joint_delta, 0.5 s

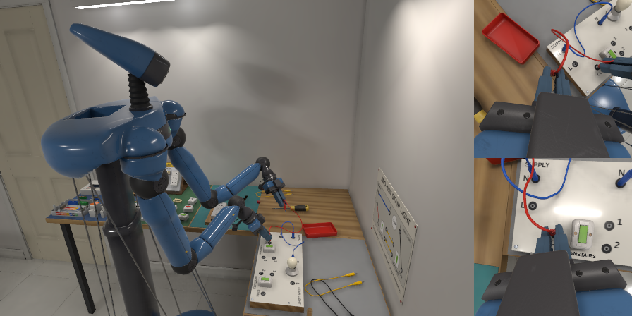R joints -48 7 105 -26 -85 42, 471 80 66, 60 2 -80, 4 -100 0, 10. L joints 18 16 104 44 -104 -61, 565 216 149, 35 -60 -72, -87 -50 0, 10. Torso joints 675. Base. Camera 332 -1032 888, 2 93 -36, 100 -4 -6

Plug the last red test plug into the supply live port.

R500499492500505505490 L500500499500500500490 B500500500
